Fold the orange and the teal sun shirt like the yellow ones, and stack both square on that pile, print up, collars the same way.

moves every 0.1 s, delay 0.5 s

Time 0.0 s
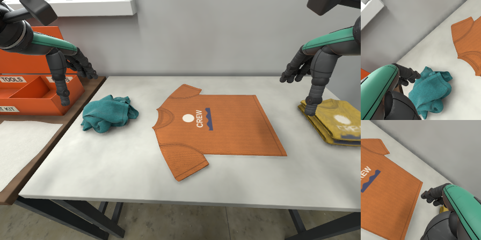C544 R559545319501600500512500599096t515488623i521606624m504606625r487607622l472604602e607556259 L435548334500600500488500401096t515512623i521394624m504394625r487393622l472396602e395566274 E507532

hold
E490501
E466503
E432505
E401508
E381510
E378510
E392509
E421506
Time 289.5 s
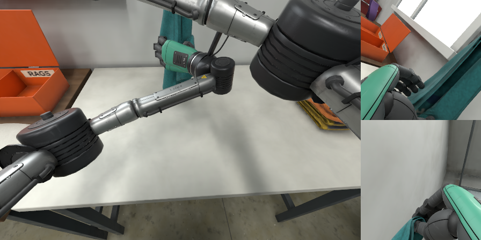C548 R498483370571513569510401509000t516539625i521553626m504549626r487547621l473549610e536519297 L495547374498518598599514500051t515486624i521420626m504419625r487419621l472418609e448556289 E496536

hold
hold
hold
Lt500496500i500503500m500503500r500503500l500502500
Lt500494500i500505500m500505500r500505500l500504500
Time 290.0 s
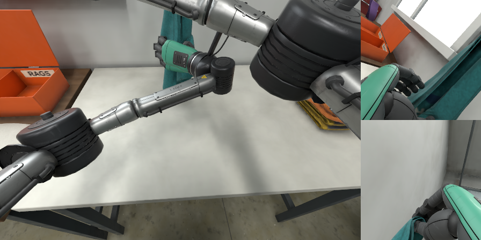C548 R498483370571513569510401509000t516539625i521553626m504549626r487547621l473549610e536519297 L495546374498518598599514500051t515486624i521420626m504419625r487419621l472418609e448556289 E496536

Li500505500m500505500l500505500
Lt500496500i500505500m500505500r500505500l500505500
Lt500496500i500506500m500505500r500505500l500505500
Li500506500m500505500r500505500l500505500
Lt500497500i500506500m500505500r500505500l500505500
Lt500496500i500506500m500505500r500505500l500505500
Li500506500m500505500r500505500l500505500
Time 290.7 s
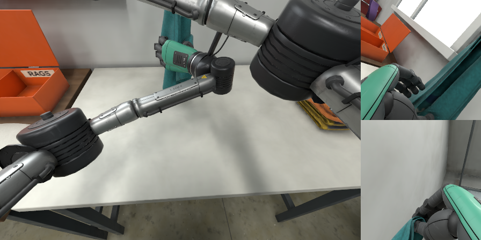C548 R498483370571513569510401509000t516539625i521553626m504549626r487547621l473549610e536519297 L495546374498518598599514500042t515481624i521425626m504424625r487424621l472422609e448556289 E496536

L500499499t500496500i500506500m500505500r500505500l500505500
L500499498t500496500i500506500m500505500r500505500l500505500
L500499497t500496500i500506500m500505500r500505500l500505500
L500500497t500496500i500506500m500505500r500505500l500506500
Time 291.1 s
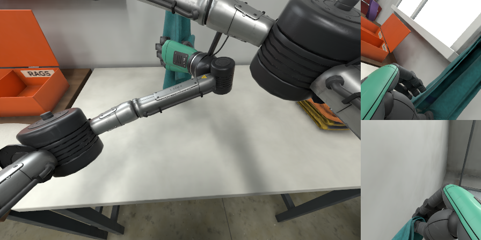C548 R498483370571513569510401509000t516539625i521553626m504549626r487547621l473549610e536519297 L495546374498518598599514500032t515478624i521432626m504430625r487430621l472428609e448556289 E496536

L500499497t500495500i500506500m500505500r500505500l500506500
L500499497t500495500i500507500m500506500r500505500l501506500
Lt500495500i500507500m500506500r500505500l501506500
L500499498t500495500i500507499m500506500r500505500l500506500
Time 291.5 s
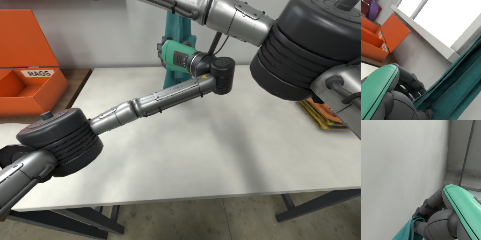C548 R498483370571513569510401509000t516539625i521553626m504549626r487547621l473549610e536519297 L495546373498518598599514500020t515473624i521439626m504436625r487436621l472434609e448556289 E496536

Lt499495500i500506498m500506500r500505500l500505500
Lt499494500m500506500r500505500l500506500
Lt500493499m500506499r500505500l500505500
Lt500495499i500502500m500502499r500506500
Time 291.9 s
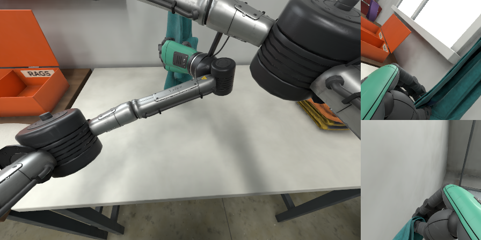C548 R498483370571513569510401509000t516539625i521553626m504549626r487547621l473549610e536519297 L495546372498518598599514500008t515468624i521446626m504443626r487442622l472441609e448556289 E496536

Lt501486496i499508498m501505498
Lt502478492i498513495m501507496
Lt502473489i498515494m501508496
hold
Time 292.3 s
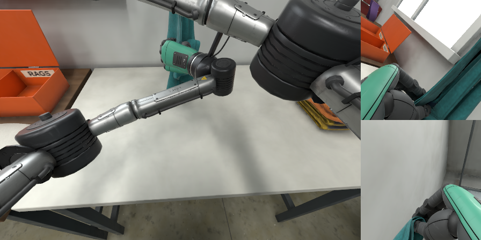C548 R498483370571513569510401509000t516539625i521553626m504549626r487547621l473549610e536519297 L495546372498518598599514500002t515466626i521450626m504449626r487448622l472448610e448556289 E496536

Lt503473489m501508496
Li499515494
hold
hold
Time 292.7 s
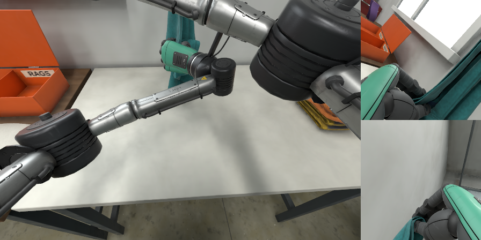C548 R498483370571513569510401509000t516539625i521553626m504549626r487547621l473549610e536519297 L495546372498518598599514500000t515465625i521449626m504450626r487453622l472451609e448556289 E496536

hold
hold
hold
hold
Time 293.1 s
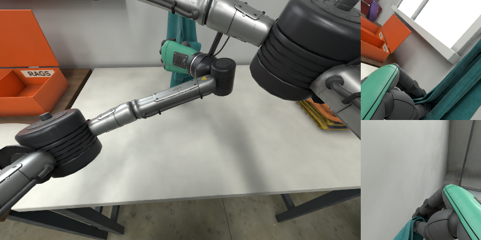C548 R498483370571513569510401509000t516539625i521553626m504549626r487547621l473549610e536519297 L495546372498518598599514500000t516465625i522450626m504450626r487453622l472451609e448556289 E496536

hold
hold
hold
hold
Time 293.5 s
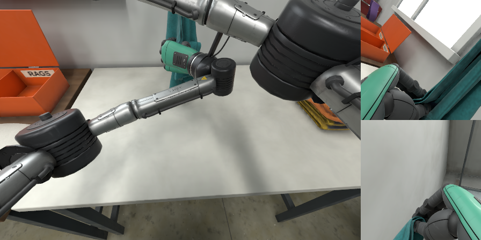C548 R498483370571513569510401509000t516539625i521553626m504549626r487547621l473549610e536519297 L495546372498518598599514500000t516465625i523450626m504450626r487453622l472451609e448556289 E496536

hold
hold
hold
hold
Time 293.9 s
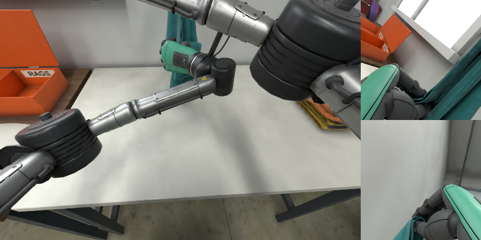C548 R498483370571513569510401509000t516539625i521553626m504549626r487547621l473549610e536519297 L495546372498518598599514500000t516465625i523450626m504450626r487453622l472451609e448556289 E496536

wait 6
R503499499498497501500e510496501 L494497498500502504500
R506498498497493501500 L487493497500505508500e478507498
R508497497497492502500 L484491498499506510500e473507497
R508498497496492502500 L484491498499507510500
R508498498496492502500 L484490498500507510500
R508498498497492502500 L484491497499506509500
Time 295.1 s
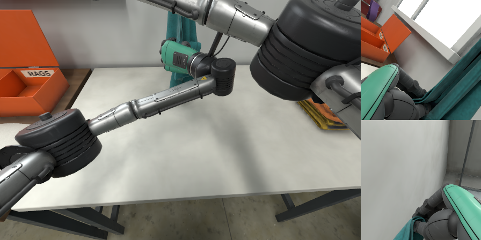C548 R498484370571514569510401509000t516539625i521553626m504549626r487547621l473549610e538518297 L495546372498518598599514499000t516465625i523450626m504450626r487453622l472451609e446556289 E496536

R508497497497492501500 L485492497499506509500
R508497497497492501500 L485491498499506509500
R508498497497491502500 L484491498500506510500
R508498497497491502500 L484491498500507510500e471490493
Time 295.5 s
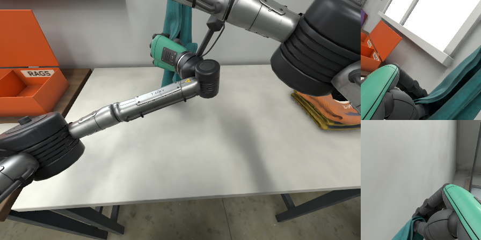C548 R501483370562519576511402516000t516539625i521553626m504549626r487547621l473549610e547518299 L488542371505519598595528490000t516465625i523450626m504450626r487453622l472451609e433557288 E496536

R507498498497492501500 L484491498499507509500
R508497498497492501500 L485490498499506509500
R509498497496492502500 L488487497499506509500
R512498497496492502500 L491483497499507509500
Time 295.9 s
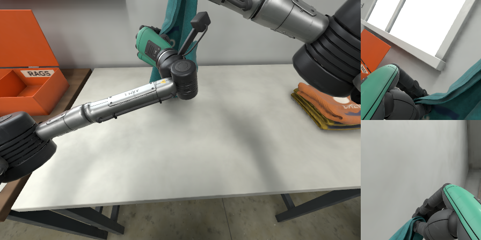C548 R504482369551524582511403522000t516539625i521553626m504549626r487547621l473549610e556519299 L482539370511521597589541481000t516465625i523450626m504450626r487453622l472451609e422555286 E496536

R513498497497492502500 L492481497499507510500
R512498497497491501500 L493481497499506510500e481485493
R512498497497491501500e523502494 L493480497500506509500e482484493
R512499497497492502500e521501494 L493481497499507509500
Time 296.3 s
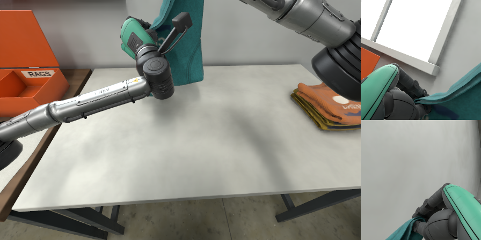C548 R507482369540530587510404528000t516539625i521553626m504549626r487547621l473549610e565521299 L476535369517525595580553472000t516465625i523450626m504450626r487453622l472451609e410552283 E496536

R512498497497492502500 L492481497499507510500
R512498496496492502500 L493480497499506510500
R512499497496492501500 L493481497499506509500
R512498497497491501500 L493481497499507509500
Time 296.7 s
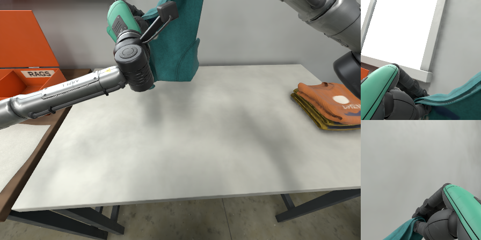C548 R511482368528535589508406534000t516539625i521553626m504549626r487547621l473549610e574523297 L473527368522529593568563464000t516465625i523450626m504450626r487453622l472451609e402545280 E496536

R512498498497491502500 L492481497499507509500
R512498497497492502500 L493480497499507509500
R511499497497492501500 L497480496500506509500e490484491
R510499496497492501500 L500480496500506509500
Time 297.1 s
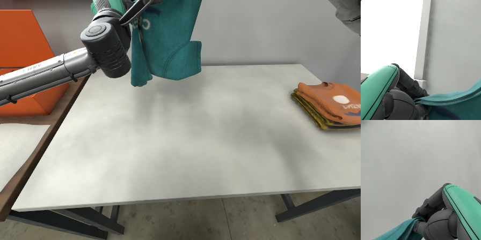C548 R516482366516540590506409540000t516539625i521553626m504549626r487547621l473549610e583524294 L470519367527534590555572457000t516465625i523450626m504450626r487453622l472451609e395540275 E496536

R510499497497493502500 L501479497499506508500
R509499496497493502500 L501479497499506508500
R509499496497493501500 L501479496499506509500
R510499497497493501500 L501479496499506508500
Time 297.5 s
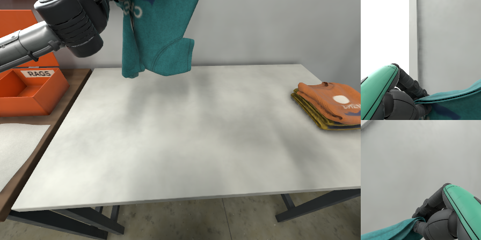C548 R521481365503545589502411545000t516539625i521553626m504549626r487547621l473549610e591526290 L467511365531539587540578451000t516465625i523450626m504450626r487453622l472451609e390534271 E496536

R510500497497492501500e515500488 L502479497499506508500
R509499497497492501500 L502479497499505509500
R509499496497493502500 L501479497500505509500
R509499496497493502500 L501480496500506508500e499483495
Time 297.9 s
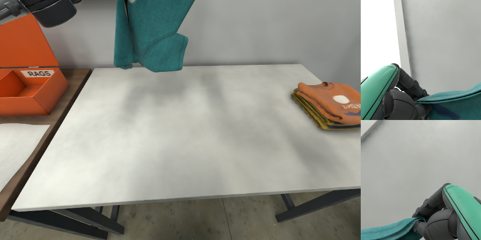C548 R524481364492549587499413549000t516539625i521553626m504549626r487547621l473549610e596528286 L468503364533544584525581448000t517465625i523450625m504450626r487453622l472451609e388528269 E496536

R510499497497492501500 L501480497499506508500
R510500497497492501500 L501479496499506508500
R510499497497493501500 L502479496499506508500t501472489
R509499497497493502500 L502481496499505508500
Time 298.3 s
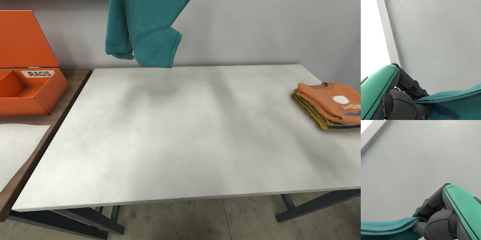C548 R528482363482552583495415552000t516539625i522553626m504549626r487547621l473549610e602528282 L468494363533549580510583445000t517465625i523450625m504450626r487453622l472451609e387522267 E496536

L501488498500503505500
L500495499
R500500500
hold
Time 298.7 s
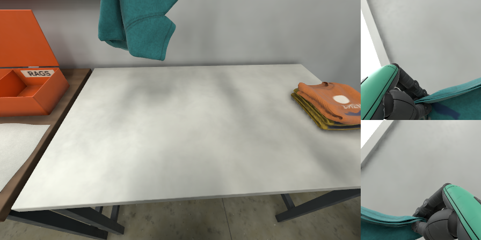C548 R532482361472556578491417555000t516539625i522553626m504549626r487547621l473549610e607529277 L469485361534554577495583444000t517465625i523450625m504451626r487453622l472451609e388515266 E496536

hold
hold
hold
hold
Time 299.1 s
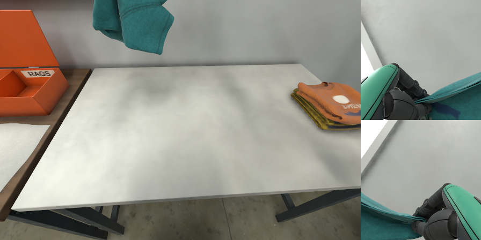C548 R533481360467557576489418557000t516539625i522553626m504549626r487547621l473549610e608529276 L469481360534556575488582444000t517465625i523450626m504451626r487453622l472451609e388513265 E496536

hold
hold
hold
hold
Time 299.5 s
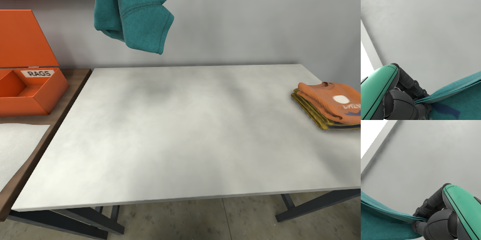C548 R533481360467557576489418557000t516539625i522553626m504549626r487547621l473549610e608529276 L469481360534556576488582444000t517465625i523450626m504451626r487453622l472451609e388513265 E496536

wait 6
R496500500501502499500 L499506500500498496500
R493500501502505499500 L498513501499496493500
R491500502503506499500 L497516502499496491500
R492499502503506499500 L497516502500495491500
R492499501503506499500 L498516501500495491500
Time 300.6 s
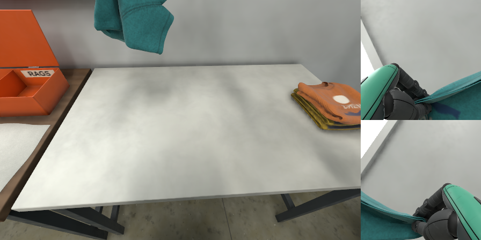C548 R533481360467557576489418557000t516539625i522553626m504549626r487547621l473549610e608529276 L469481360534556575488582444000t517465625i523450626m504451626r487453622l472451609e388513265 E496536

R493500501503506499500 L498515501500495491500
R492500501503506499500e492497507 L498516501500495491500e499509501
R492500501503506499500 L498516501499495491500
R491500501502506499500 L497516502499495491500
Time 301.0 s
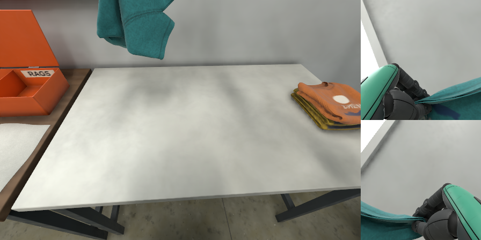C548 R531482361473555579492417555000t516539625i522553626m504549626r487547621l473549610e605529279 L468487361536553577500582443000t517465625i523450626m504450626r487453622l472451609e387518266 E496536

R492500502502506499500 L498516502500496491500
R492500502503506499500 L498516502500496491500
R492500502503506500500 L498516501499495491500
R492500501503506499500 L498516501499495491500
